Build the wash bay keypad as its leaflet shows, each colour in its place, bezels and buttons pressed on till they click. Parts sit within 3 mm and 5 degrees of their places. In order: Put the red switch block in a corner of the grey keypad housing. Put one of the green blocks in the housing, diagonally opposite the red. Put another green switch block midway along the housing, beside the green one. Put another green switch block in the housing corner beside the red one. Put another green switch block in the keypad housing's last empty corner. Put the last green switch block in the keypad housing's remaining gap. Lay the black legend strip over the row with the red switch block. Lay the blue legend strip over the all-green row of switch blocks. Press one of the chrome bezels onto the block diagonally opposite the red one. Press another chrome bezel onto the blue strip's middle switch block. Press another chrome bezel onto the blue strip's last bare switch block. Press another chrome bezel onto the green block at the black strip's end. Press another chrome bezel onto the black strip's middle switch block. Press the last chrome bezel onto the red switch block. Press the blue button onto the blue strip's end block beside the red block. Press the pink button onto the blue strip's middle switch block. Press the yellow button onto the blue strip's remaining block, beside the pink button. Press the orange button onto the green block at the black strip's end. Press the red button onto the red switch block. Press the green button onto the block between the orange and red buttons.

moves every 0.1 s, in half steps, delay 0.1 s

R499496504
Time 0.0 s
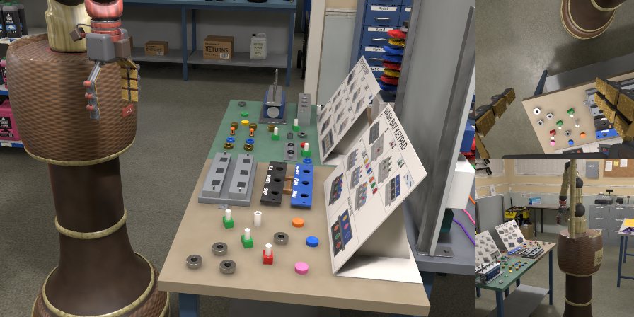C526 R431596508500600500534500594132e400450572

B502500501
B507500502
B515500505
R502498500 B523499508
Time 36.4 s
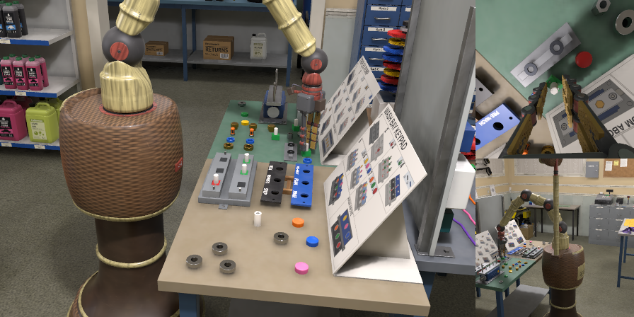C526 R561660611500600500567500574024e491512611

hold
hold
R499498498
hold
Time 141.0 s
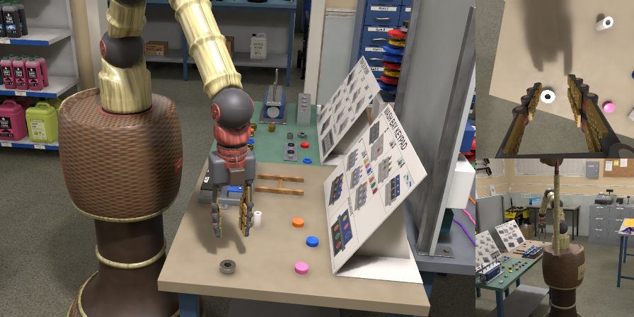C526 R500650469500600501597500525047e457516540

R495500455498520500500
R497498479498510500500
R498498493498504500500
hold
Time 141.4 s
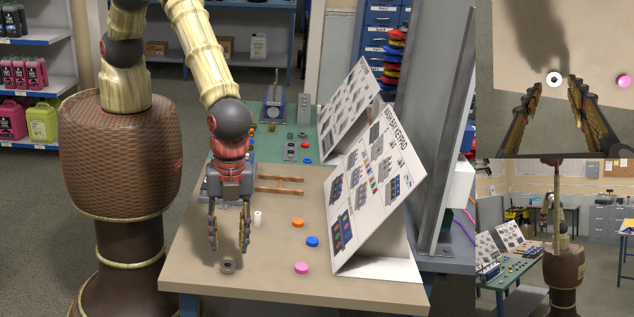C526 R499651459500600501599500511047e457521534

hold
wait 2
R499496504
hold
R499494504
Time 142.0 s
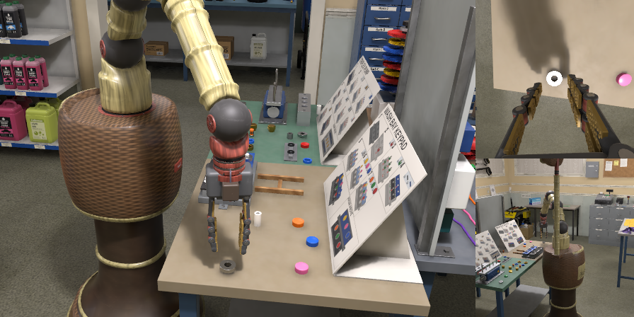C526 R499651459500600500599500510047e457521534

hold
hold
hold
R499522504
R497544503
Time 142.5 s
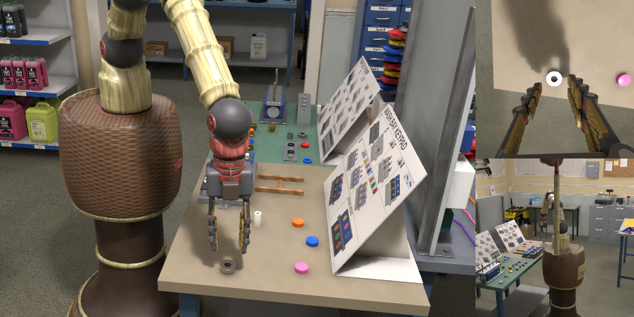C526 R499651459500600500599500510047e457521534

R497558505
R498548500498500500460
R499528504498500500460
R499510504498500500460
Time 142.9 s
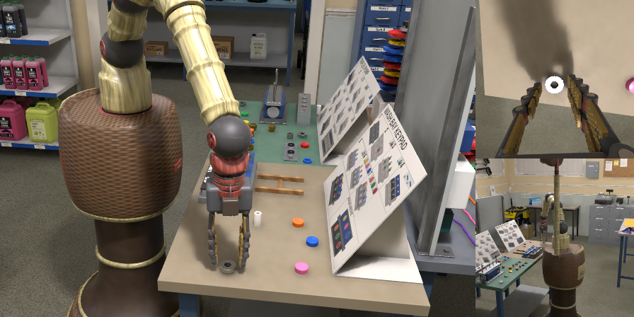C526 R499661459500600500599500510047e458527531

hold
hold
R498496501500500500460
R498496501500500500464
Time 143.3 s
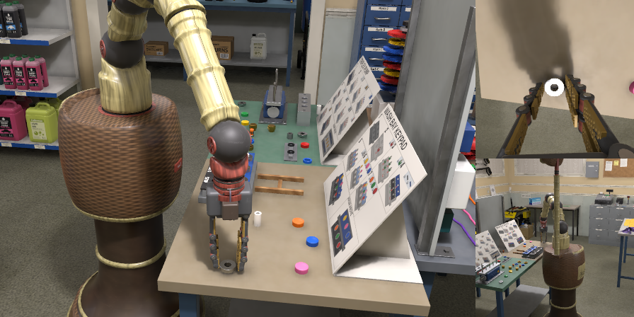C526 R499663459500600500599500510040e458527531

hold
R500496502
hold
hold
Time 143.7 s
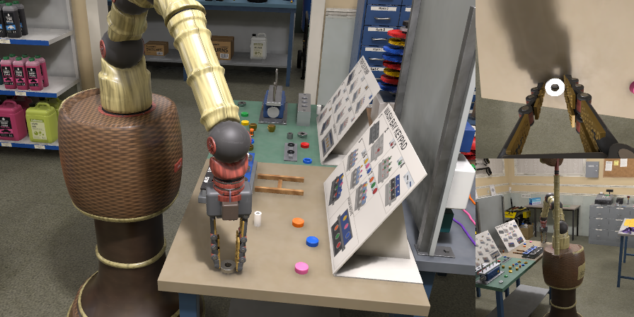C526 R499663459500600500599500510034e458527531

R499478504
R499458506
R498430516500496500500
R496422534502492500500
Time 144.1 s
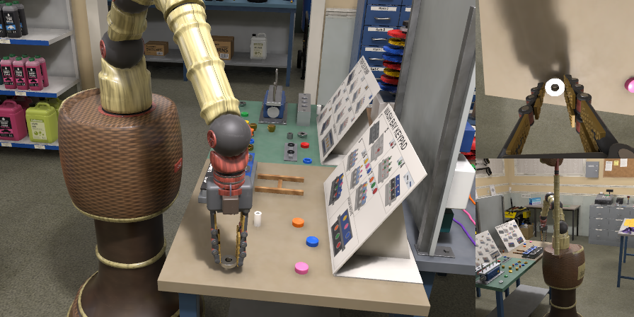C526 R499658460500600499599500510034e458525532

R496434567500482500500
R494460597500472500500
R494478616502466500500
R492482615502466500500
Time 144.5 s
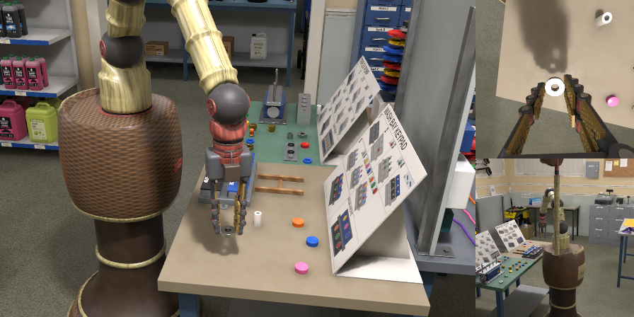C526 R498647474501600499597500525034e455513542

R492484615502468500500
R491484617502468500500
R493484618502466500500
R493484618502466500500
